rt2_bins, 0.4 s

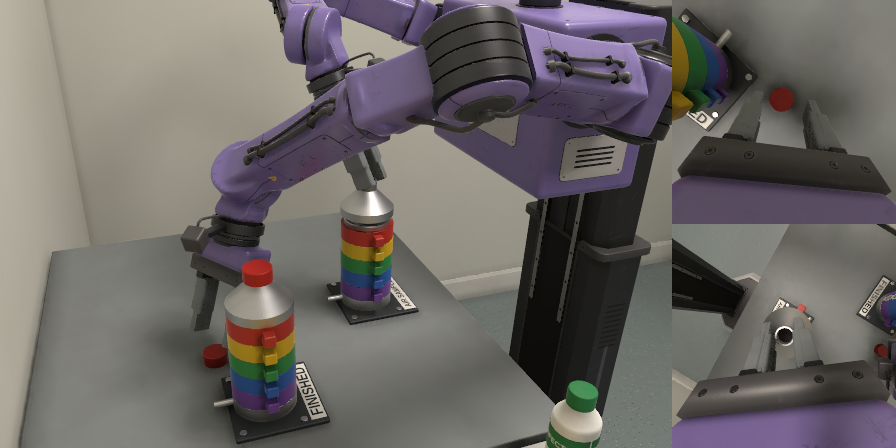R 347 72 1009, -29 35 -89, 76 65 1, 25. L 588 142 845, 30 20 -93, 56 -83 0, 52. Base. Camera 654 843 1331, -28 -86 -43, -95 31 0

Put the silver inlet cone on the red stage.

0 128 128 120 128 128 128 214 133 133 113 128 128 128 141 128 128 128
